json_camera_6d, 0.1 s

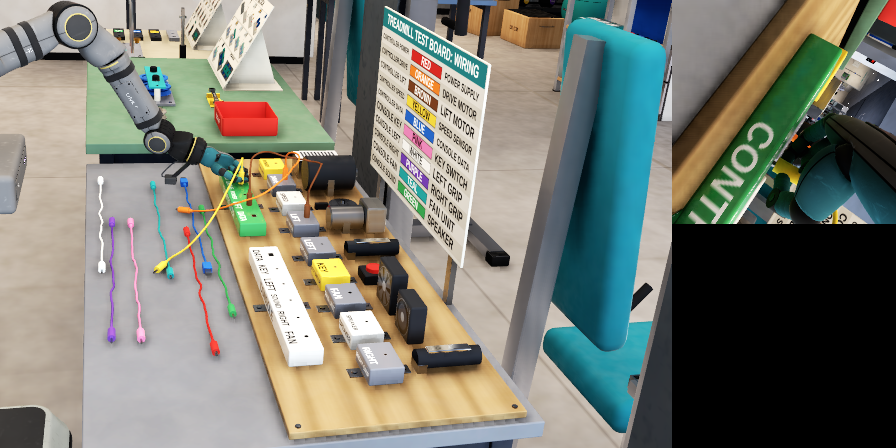R -207 -95 2001, 75 59 -31, 50 -20 84, 0, tips 12 30 89, 16 48 91, 6 38 52. Base. Camera 1542, 7 -92 -38
{"arm": {"position": [-0.207, -0.095, 2.001], "rotation": [-0.438, 0.783, 0.442, 0.500, -0.196, 0.843], "gripper": 0.000, "thumb": [0.012, 0.030, 0.089], "index": [0.016, 0.048, 0.091], "middle": [0.006, 0.038, 0.052]}, "base": [0.000, 0.000, 0.000]}

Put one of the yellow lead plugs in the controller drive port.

{"arm": {"position": [-0.207, -0.092, 2.000], "rotation": [-0.448, 0.789, 0.420, 0.457, -0.202, 0.866], "gripper": 0.000, "thumb": [0.018, 0.048, 0.079], "index": [0.020, 0.029, 0.077], "middle": [0.006, 0.038, 0.053]}, "base": [0.000, 0.000, 0.000]}
